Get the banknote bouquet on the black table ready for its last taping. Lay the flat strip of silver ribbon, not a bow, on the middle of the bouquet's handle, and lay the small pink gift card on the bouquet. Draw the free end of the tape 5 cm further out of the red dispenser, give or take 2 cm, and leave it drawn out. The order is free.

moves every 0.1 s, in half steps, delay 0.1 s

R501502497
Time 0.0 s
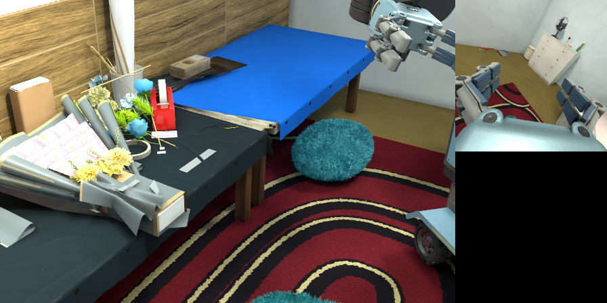C529 R572561420514514402405474482120

R487502497498504501500
R464500496496512500494
R437500496493520499500
R419500495493526499495
R402502499491532500500
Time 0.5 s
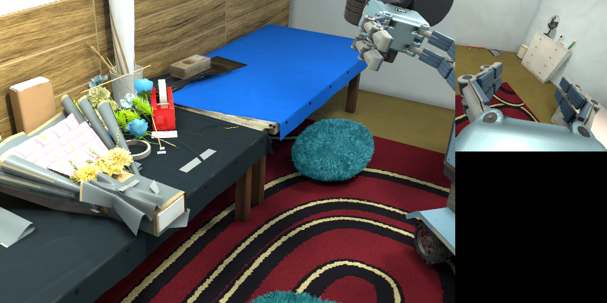C529 R563561419505510401404474493112

R395502505488536499496
R389504512487540497500
R389504517487540497496
R390506523489540497500
R391510529489540497496
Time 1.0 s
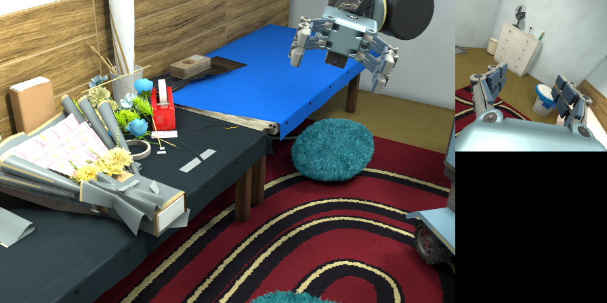C529 R536561422474501404406476525101

R393512537491540496500
R396514542491540496495
R400518550490540494500
R403522552490540494496
R406524558492540493500
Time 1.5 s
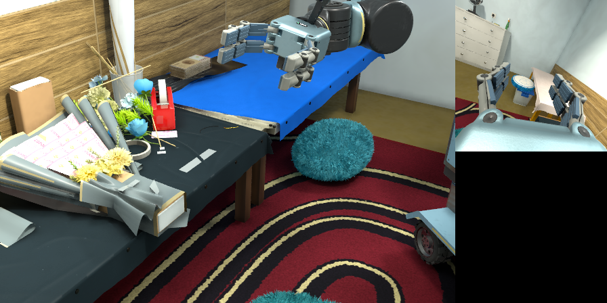C529 R511563431446495416418483554091

R410528562492540493496
R414532569491540491500
R419536571493540490496
R426538574493540490500
R429542577493540490496
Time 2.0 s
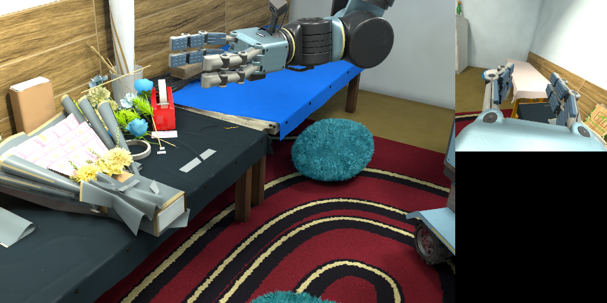C529 R486571450419494442442494581078

R434546581494540488500
R439550583493540486495
R450548578494536488500
R461546568495532489500
R469542561496528488496
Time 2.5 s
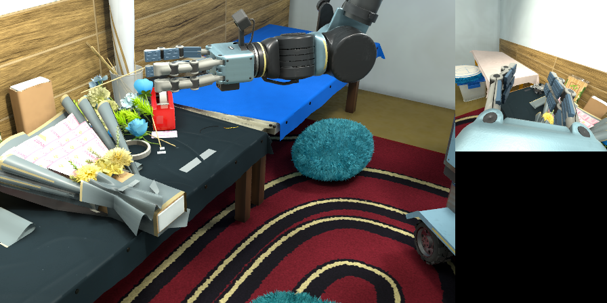C529 R472581469405500468468504595069

R471548567495530487500
R471558575494534485496
R475566583494536485500
R479568585495536482495
R484570587495536482500
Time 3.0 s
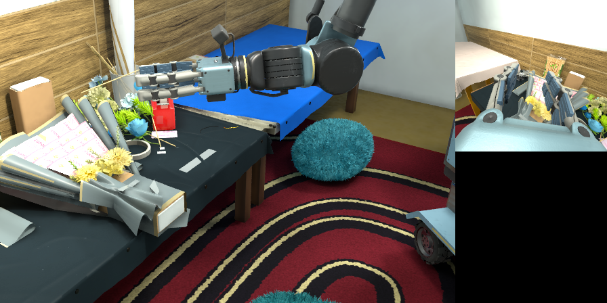C529 R464595488401510494496511599060

R491572583494536480496
R499576581494536480500
R505576579494536480496
R511578578495536478500
R516578575495536478496
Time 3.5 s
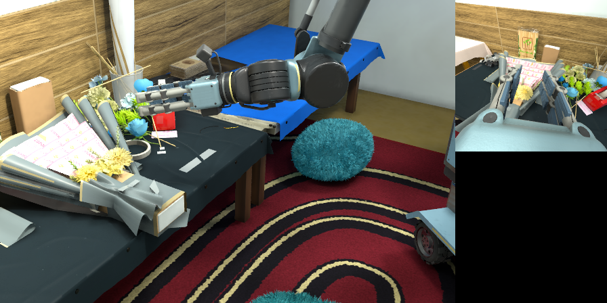C529 R462613509406526523528514595046

R523580571494534476500
R530580568494534476495
R535580563494534476500
R539580559494534476496
R544578554494532476500
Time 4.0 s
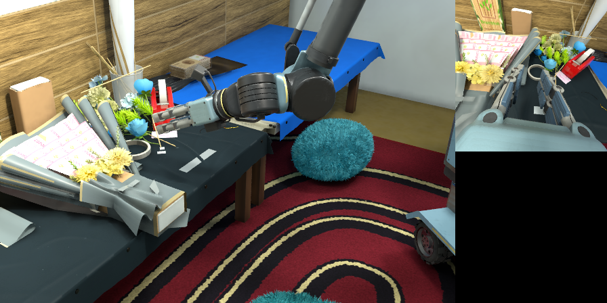C529 R468633528424544547557510582037

R546574550494530476500
R541572540495524478500
R532568526496518484500
R518556513499512489500
R507544505
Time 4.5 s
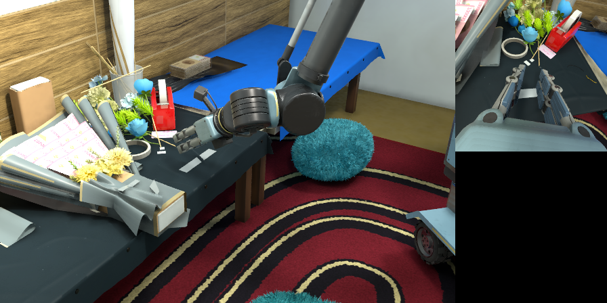C529 R479653540446559560575501566033

R502528499
hold
hold
hold
R500502500
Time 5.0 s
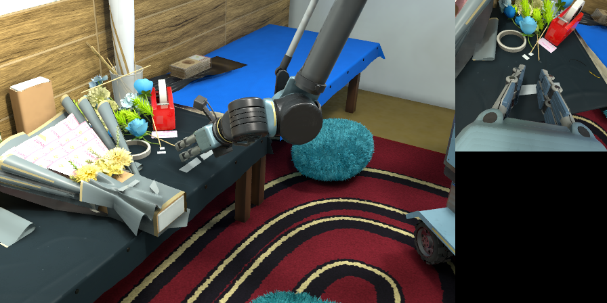C529 R479658540448560561576500565033

R502506499501498502500
R505510497
R505512497501498502500
R505512497
R504512498
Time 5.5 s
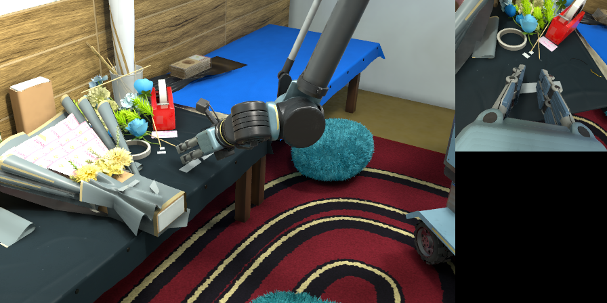C529 R480660540447559561575500566033

R502512499
R500512500
R500514500
R500514500
R500500500500500500497
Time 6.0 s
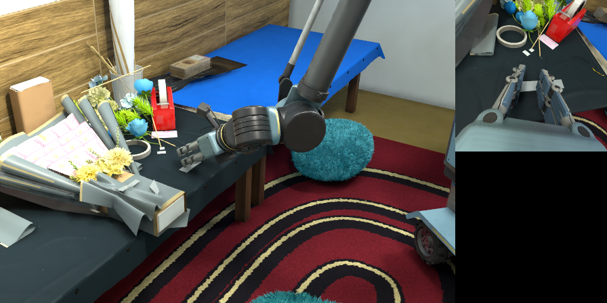C529 R480662539447559561575500566033

R500500500500500500508
hold
hold
hold
hold
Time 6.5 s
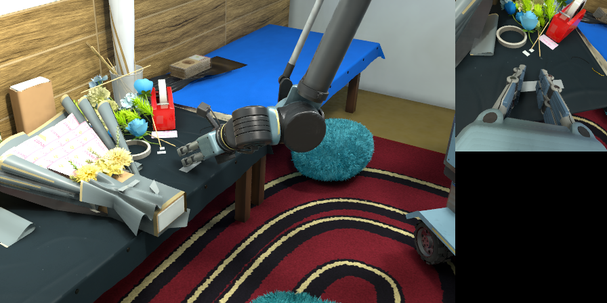C529 R480662540447559561575500566031

R500506500
R500508500500500500494
R500508500
hold
R500508500
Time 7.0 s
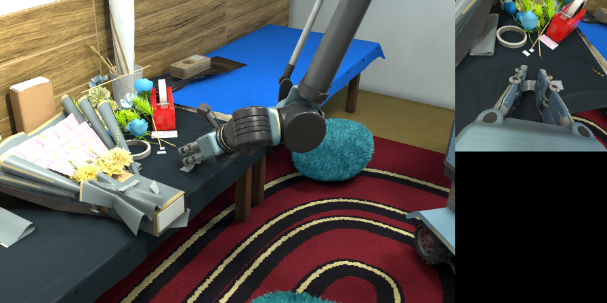C529 R480662540447559561575500566025

R500508500499500498490
R500508500499500498490
R500508500500500500492
hold
hold
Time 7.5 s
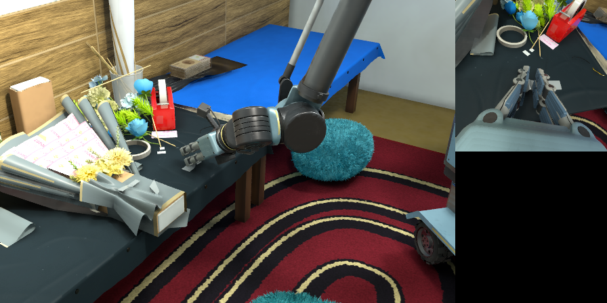C529 R480662539446558561575500566011

hold
hold
hold
hold
hold
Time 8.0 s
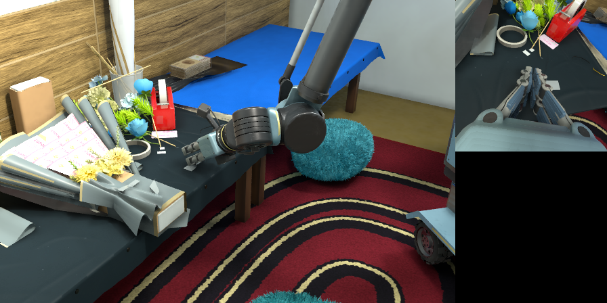C529 R480662539446558561575500566005

hold
hold
hold
hold
hold
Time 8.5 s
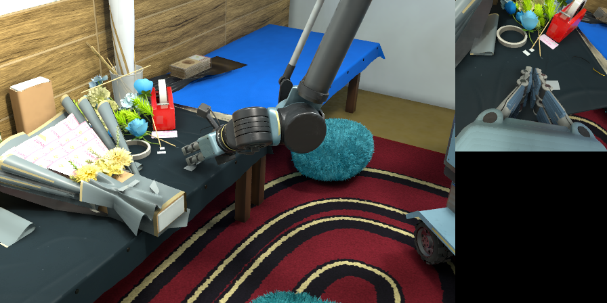C529 R480662539446558561575500566005

hold
hold
hold
hold
hold
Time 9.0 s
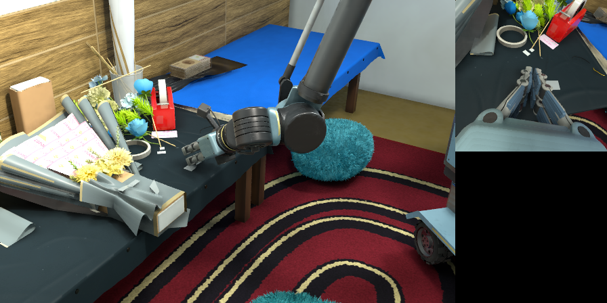C529 R480662539446558561575500566005

hold
hold
hold
hold
hold
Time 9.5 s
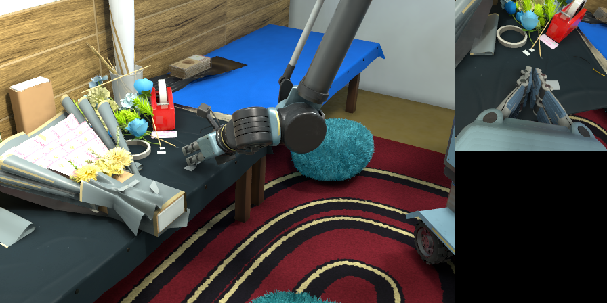C529 R480662539446558561575500566005

hold
hold
hold
hold
hold
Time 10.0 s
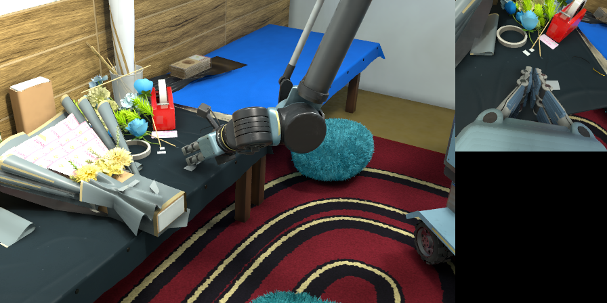C529 R480662539446558561575500566005

hold
hold
hold
hold
hold
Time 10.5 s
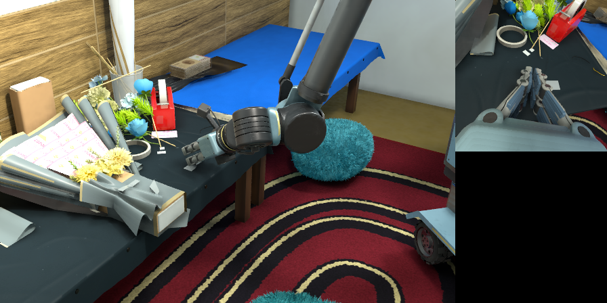C529 R480662539446558561575500566005

hold
hold
hold
hold
hold
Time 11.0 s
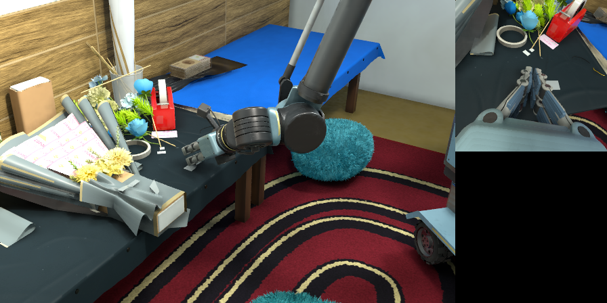C529 R480662539446558561575500566005

hold
hold
hold
hold
hold
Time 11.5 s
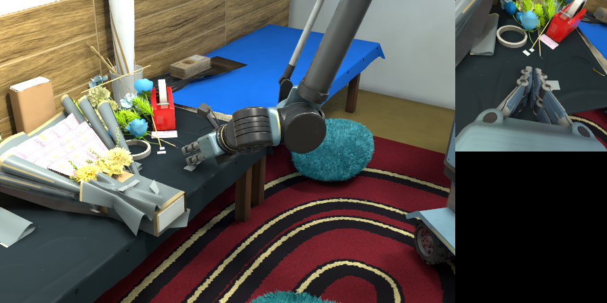C529 R480662539446558561575500566005

hold
hold
hold
hold
hold
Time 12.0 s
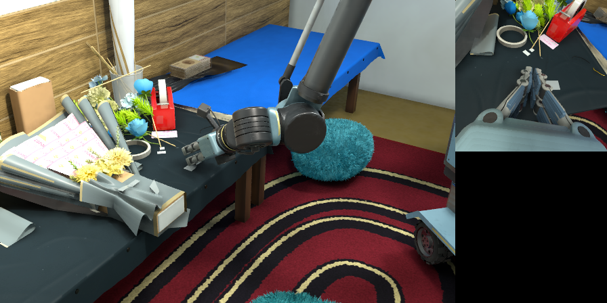C529 R480662539446558561575500566005

hold
R500508500
R500504500
R500490500
R499470498499498498500
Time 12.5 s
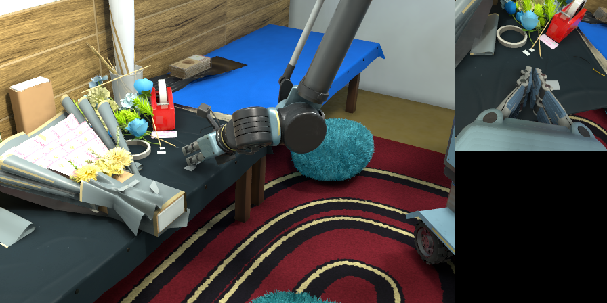C529 R480662539446559561575500566005

R495444494500490500500
R489428488500482500500
R487430480500476500500
R487436475501472502500
R488442472501468502500
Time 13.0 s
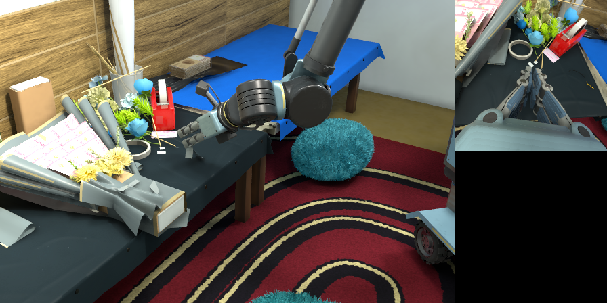C529 R478647536439559553566500575005

R493446472501470502500
R497466481499480503500
hold
R500500500500498500500
hold
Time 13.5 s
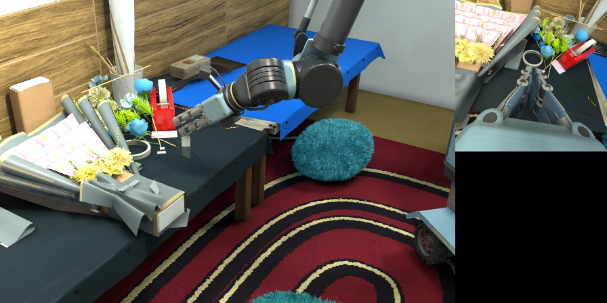C529 R477638532430558542552501586005

hold
R500502500
hold
hold
R499504498
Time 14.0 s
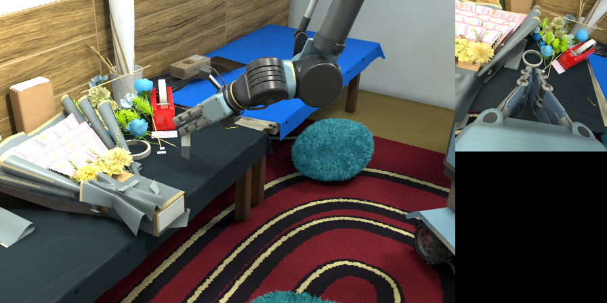C529 R477638532430558542552500586005

hold
hold
hold
R495496487500494500500
R488492472500486500500
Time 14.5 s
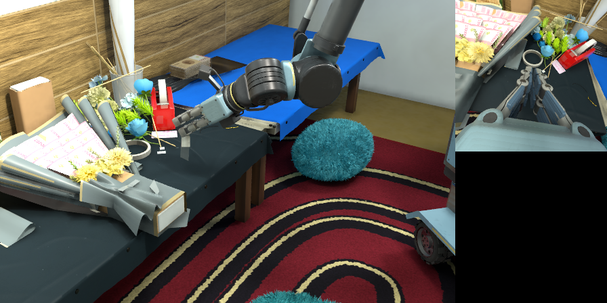C529 R477638532430558542552500586005

R483490459500480500500
R482488453501476502500
R483486446501474502500
R483486441500472500500
R480488431498468501500
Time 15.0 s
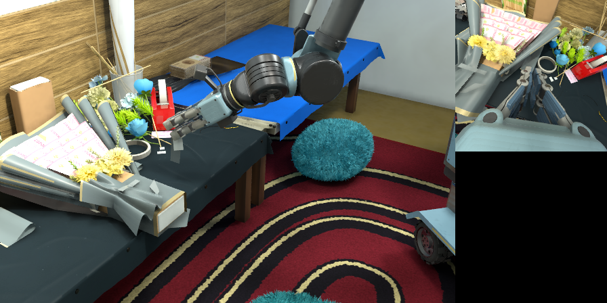C529 R473635522424558530536500593005

R478490426499466503500
R473496422501466502500
R470504423500468500500
R469510426500476500500
R472512429498486501500
